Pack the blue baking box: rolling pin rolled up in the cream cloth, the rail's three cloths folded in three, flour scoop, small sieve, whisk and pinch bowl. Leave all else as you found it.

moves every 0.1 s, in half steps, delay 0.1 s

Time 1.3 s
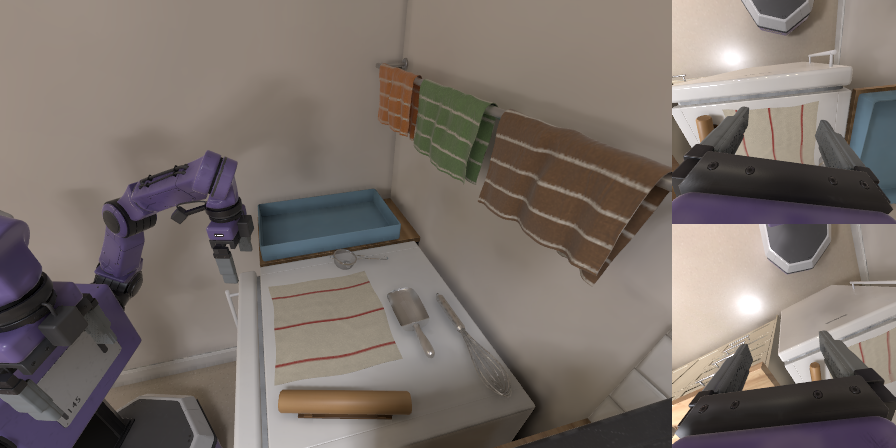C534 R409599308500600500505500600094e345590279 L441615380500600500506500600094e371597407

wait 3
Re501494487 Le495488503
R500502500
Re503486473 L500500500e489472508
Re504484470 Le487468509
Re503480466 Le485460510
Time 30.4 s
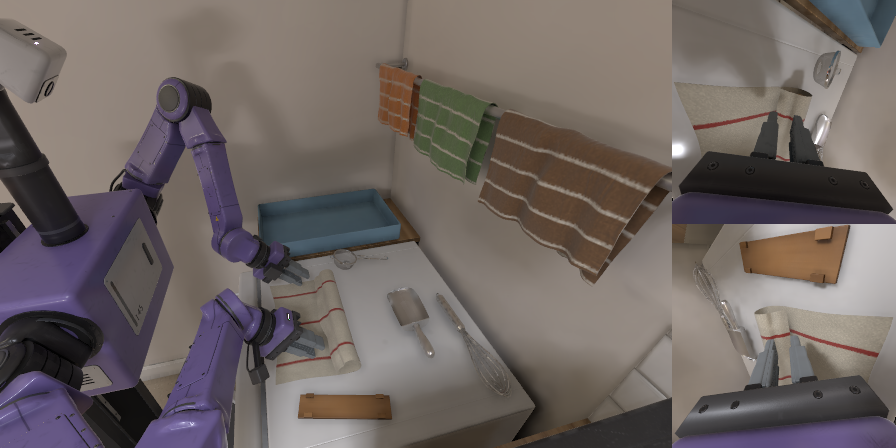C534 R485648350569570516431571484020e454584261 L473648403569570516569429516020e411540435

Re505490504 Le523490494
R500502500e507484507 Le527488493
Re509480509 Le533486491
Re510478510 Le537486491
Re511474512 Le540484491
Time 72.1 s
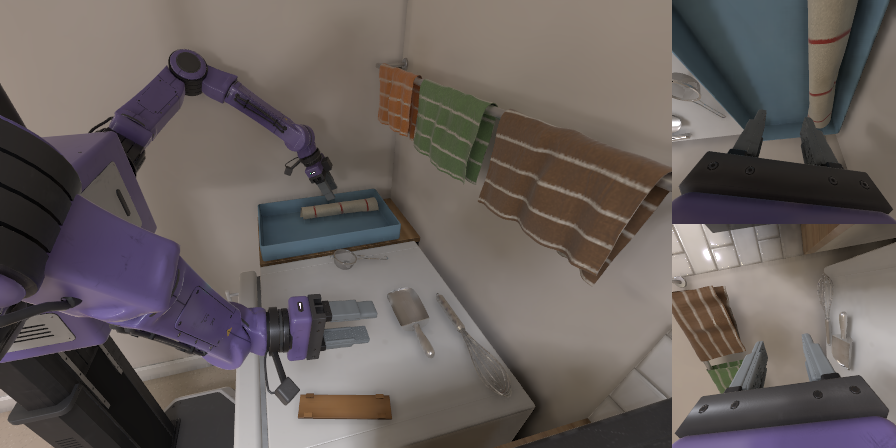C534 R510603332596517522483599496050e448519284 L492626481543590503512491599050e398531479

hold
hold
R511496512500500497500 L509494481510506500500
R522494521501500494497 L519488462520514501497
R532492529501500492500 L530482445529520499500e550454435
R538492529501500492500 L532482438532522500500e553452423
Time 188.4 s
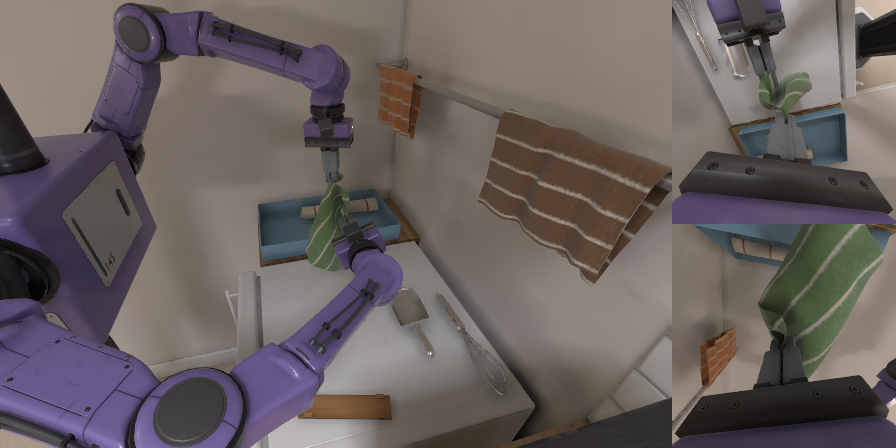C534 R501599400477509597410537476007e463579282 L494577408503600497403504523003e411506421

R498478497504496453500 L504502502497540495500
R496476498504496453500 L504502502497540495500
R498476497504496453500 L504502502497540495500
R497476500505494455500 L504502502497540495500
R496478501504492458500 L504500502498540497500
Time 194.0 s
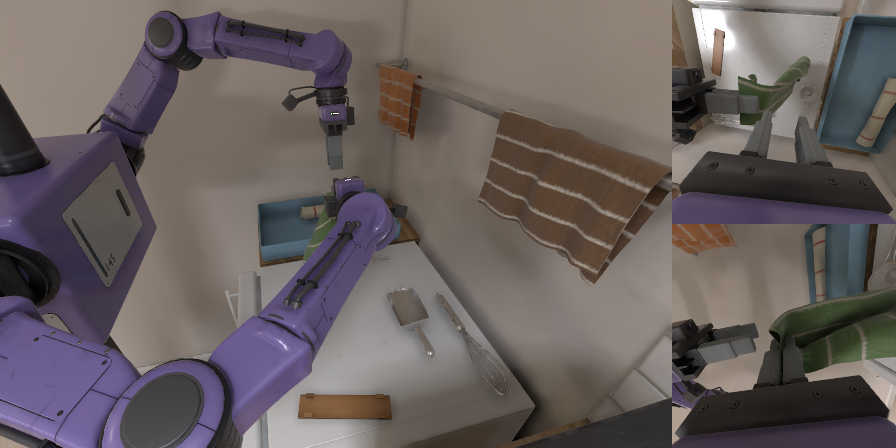C534 R497581402478525594506597475007e464571280 L496572415503599484489516598034e412510442

L481502528508542497500
L478502531508544497504
L475502530508544497500
L473504531507544495500
L471506532508544494500
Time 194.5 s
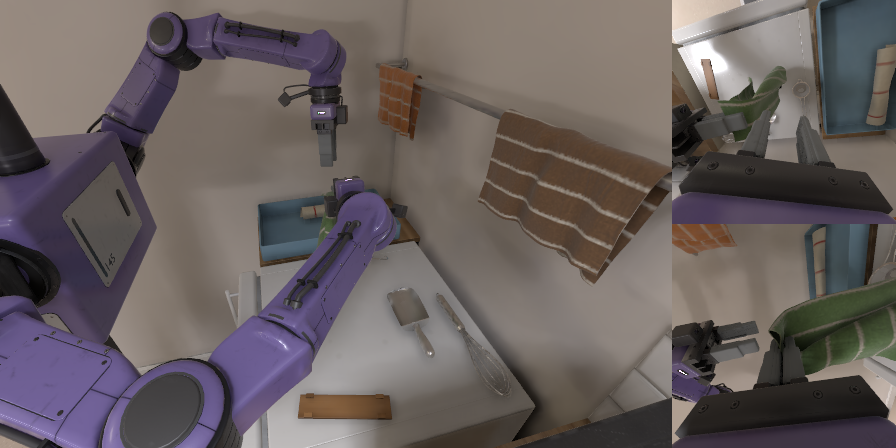C534 R497581402478525594506597475007e464571280 L492572421502599488519511598038e410511447

L475506527507538495500
L483504517
L491502509503512500503
hold
hold
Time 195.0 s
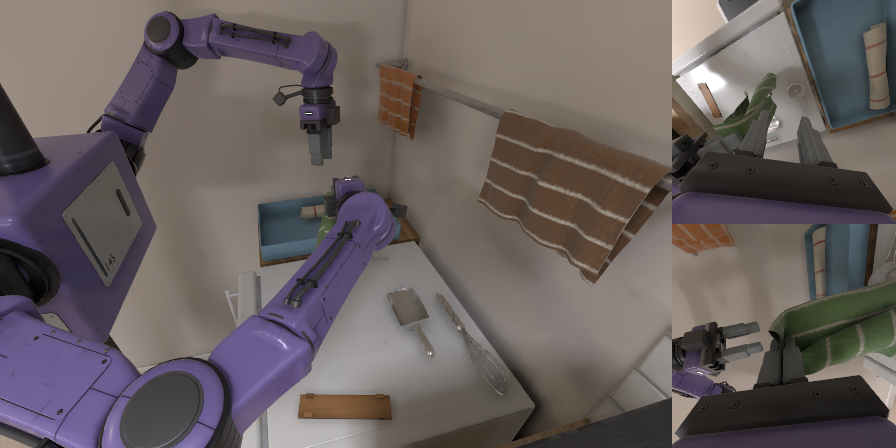C534 R497581402478525594506597475007e464571280 L488573425502600491538507592041e406511452

L499500498500500500500
hold
hold
hold
L500500500
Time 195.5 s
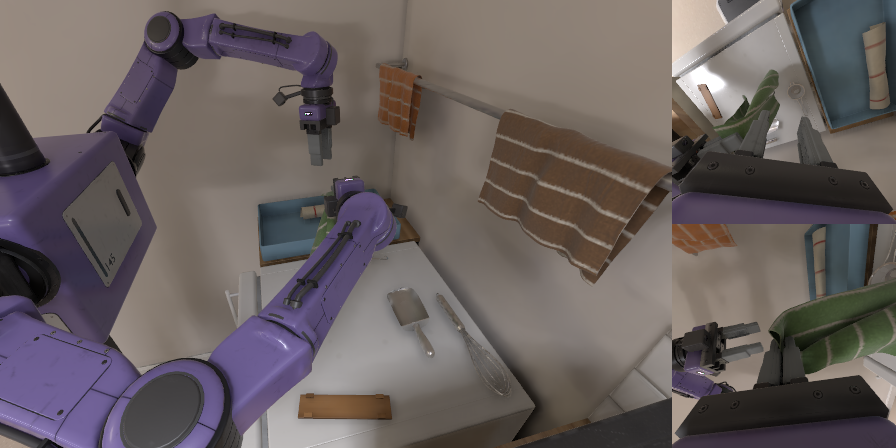C534 R497581402478525594506597475007e464571280 L488573425502600491538507592041e406511452

hold
hold
hold
hold
hold
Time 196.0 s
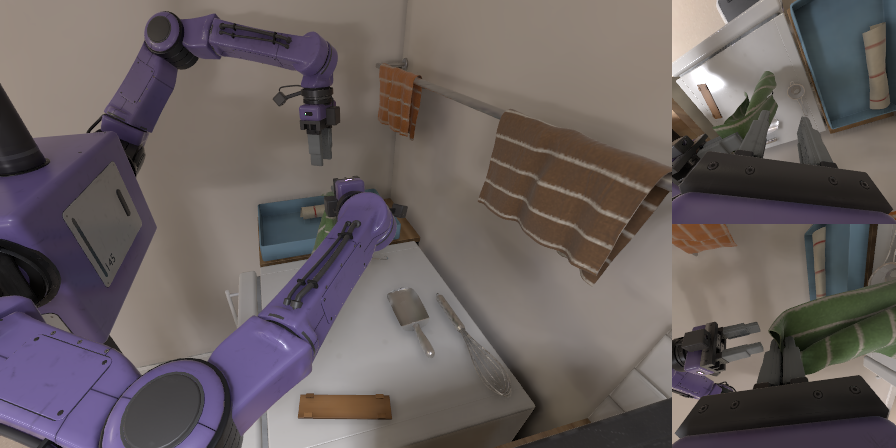C534 R497581402478525594506597475007e464571280 L488573425502600491538507592041e406511452

hold
hold
hold
hold
hold
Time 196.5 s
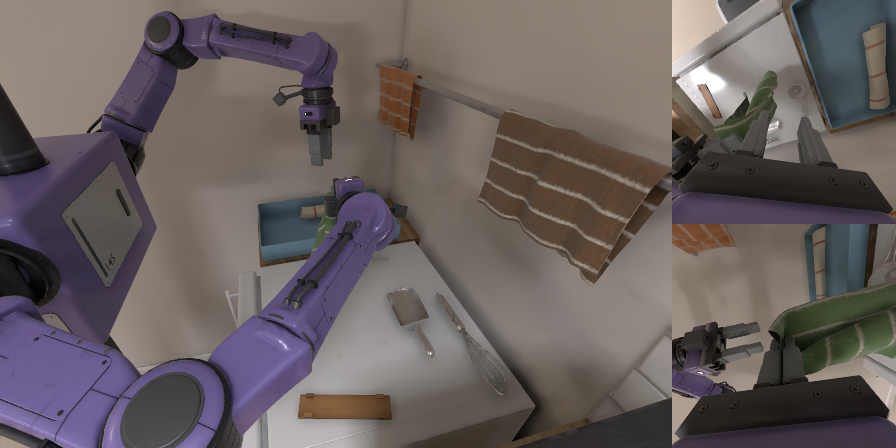C534 R497581402478525594506597475007e464571280 L488573425502600491538507592041e406511452

hold
hold
hold
hold
hold
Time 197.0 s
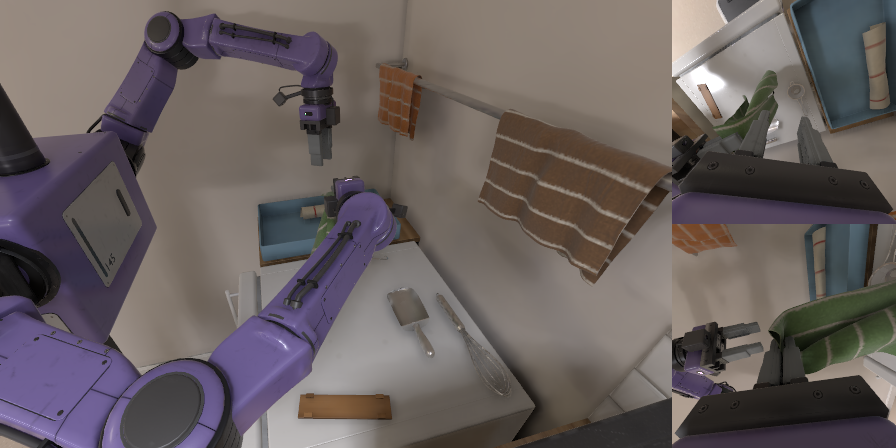C534 R497581402478525594506597475007e464571280 L488573425502600491538507592041e406511452

hold
hold
hold
hold
hold
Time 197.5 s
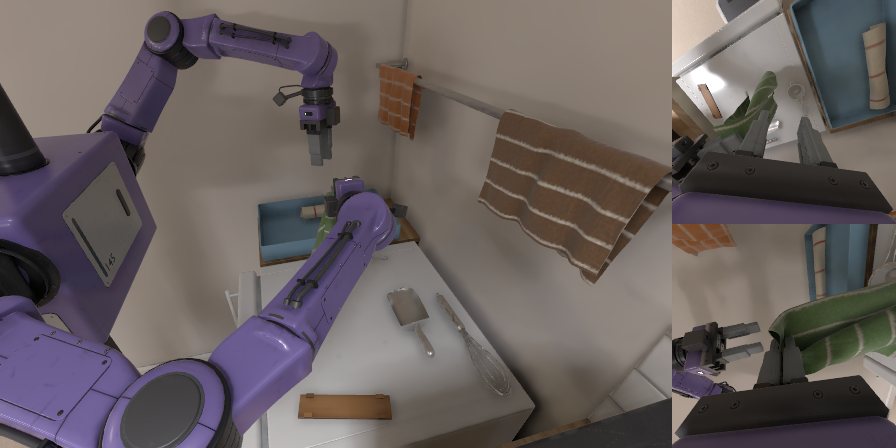C534 R497581402478525594506597475007e464571280 L488573425502600491538507592041e406511452

hold
hold
hold
hold
hold
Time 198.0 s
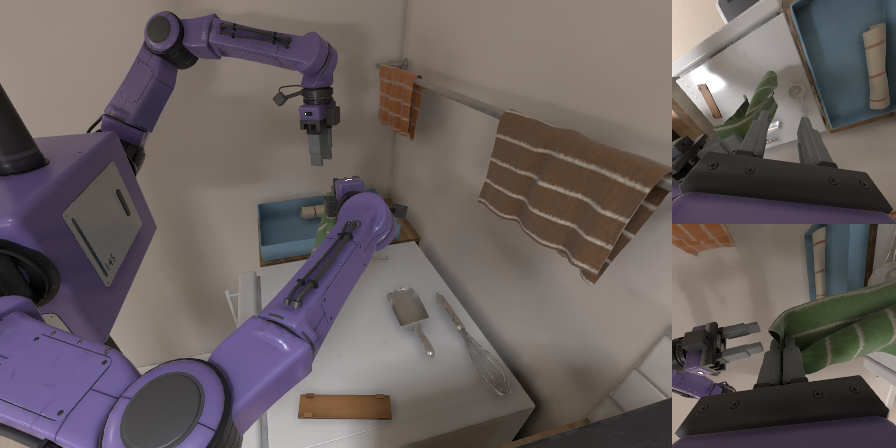C534 R497581402478525594506597475007e464571280 L488573425502600491538507592041e406511452

hold
hold
hold
hold
hold
